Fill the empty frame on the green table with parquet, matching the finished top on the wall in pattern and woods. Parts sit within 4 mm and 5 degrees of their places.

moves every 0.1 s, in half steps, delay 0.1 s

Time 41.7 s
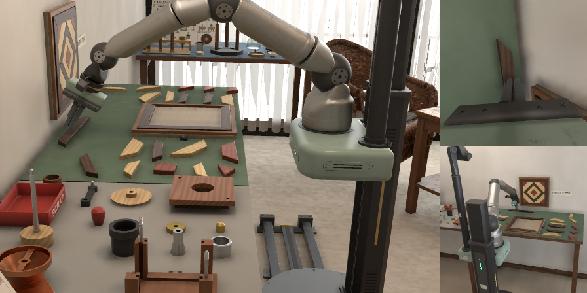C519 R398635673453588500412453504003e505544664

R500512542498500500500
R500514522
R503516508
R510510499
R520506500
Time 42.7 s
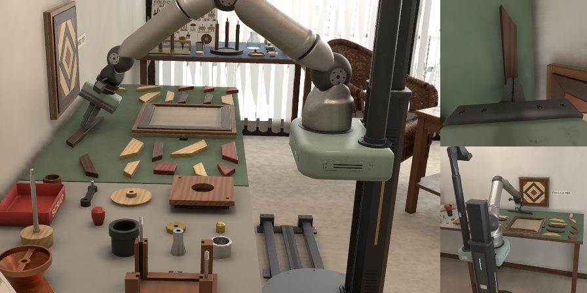C519 R409639680452588499412452505003e511534669

R528504498
R516494499
R506484495500500496537
R498480474500500480500
R496484449499500462500
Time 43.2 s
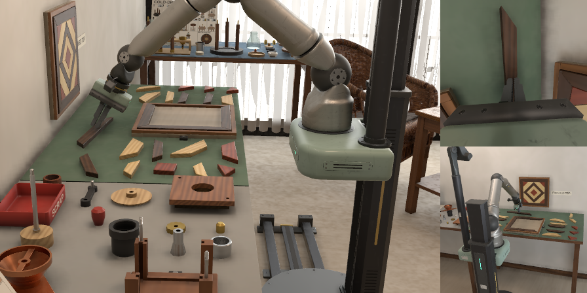C519 R414636679455589499411455505021e513533666

R495492445502500454500
R498496456502500452500
R500500472502500456500
R501502486501500466500
R501500494500500482500
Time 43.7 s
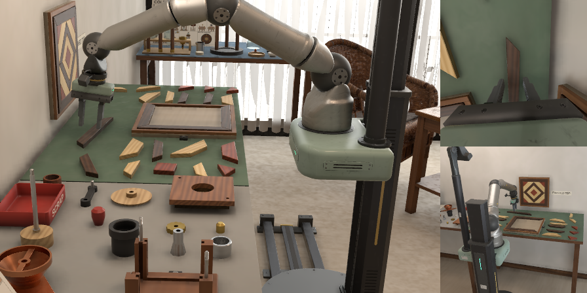C519 R413634667497600500400497504040e502551661

hold
R502500500
hold
hold
hold
R498506502500506500500
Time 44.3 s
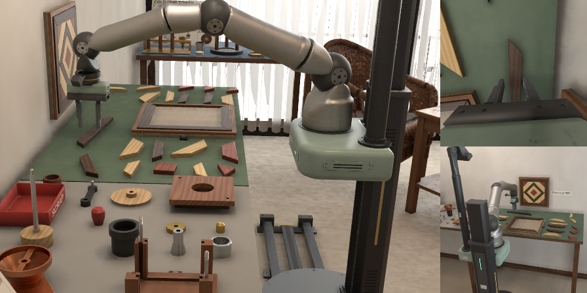C519 R413634667500600500400500505040e501553662

R496510504500510500500
R496514504500510500500
R496516502500508500500
R498520500
R500522500500502500500
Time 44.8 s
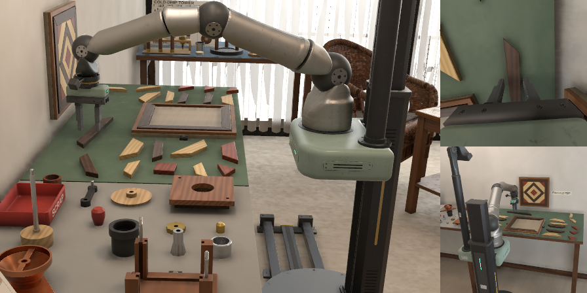C519 R412638668500600500401500512040e500556662

R500516500
R500508500
R500502500
hold
R500500498500500500460
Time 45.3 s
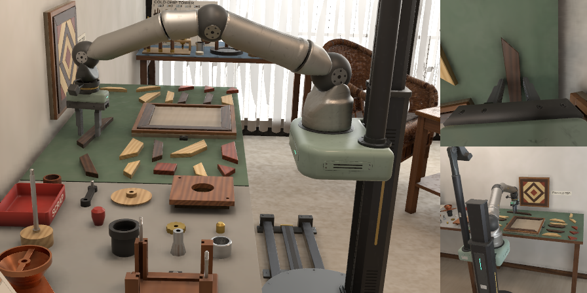C519 R412641668500600500401500513040e499557662

R500500500
hold
hold
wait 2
R500480500
R502462500
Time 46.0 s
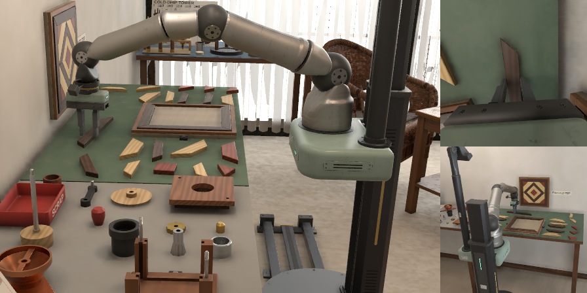C519 R412640668500600500401500513029e499556662

R507454507500496500500
R519460518500490500500
R537474537500480500500
R556488553500468500500
R572494568500456498500
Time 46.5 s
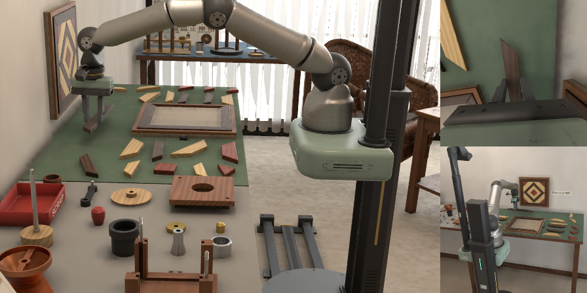C519 R418631674499600500400499501029e506543664

R583494581500448498500
R589496586500446498500
R591498586502446498500
R589498584502446500500
R589500586500446500500
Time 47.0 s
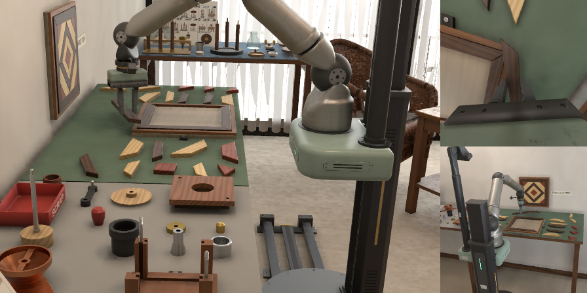C519 R445630698499600500415500448029e519524677

R589500586500446498500
R589502584500444498500
R589502584500444498500
R589504586500446500500
R587506586500446500500
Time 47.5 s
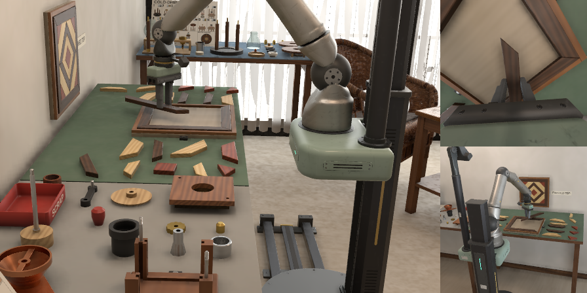C519 R470631722500600500453499412029e532514692

R587506584500446498500
R582506577500450498500
R571506566502458500500
R554506551502468500500
R535504535500478500500
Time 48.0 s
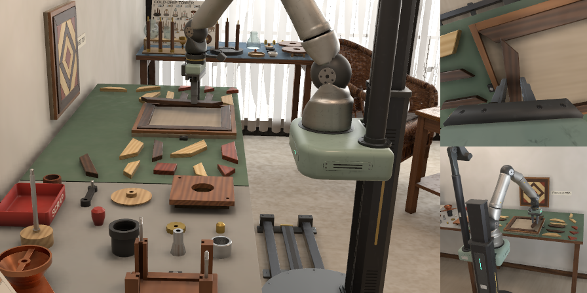C519 R490633741500600500494500400029e541510703

R520502520500486500500
R511500511
hold
R500500502500500500500
R500500500
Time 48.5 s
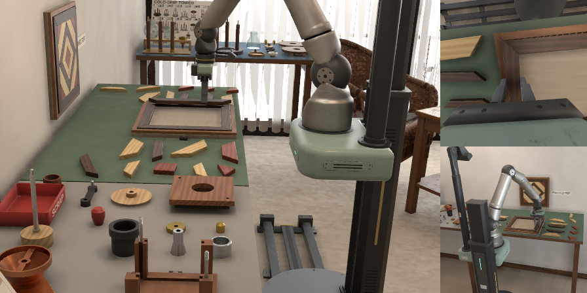C519 R493633744500600500501500400029e543510705

hold
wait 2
R500502500500500498500
R500506500501500494500
R500508500501500492500
R496506502
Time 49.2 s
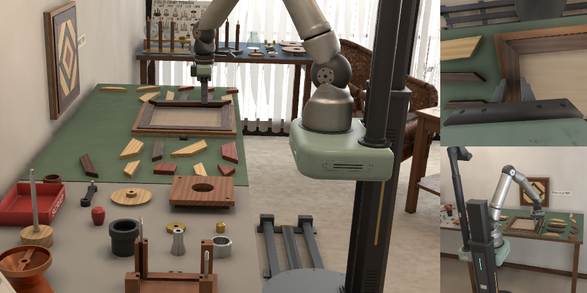C519 R493634745504600500501500400029e541511705

R492504501
R494506501500500502500
R496510500500500504500
R500510500499500506500
R500510500499500506500
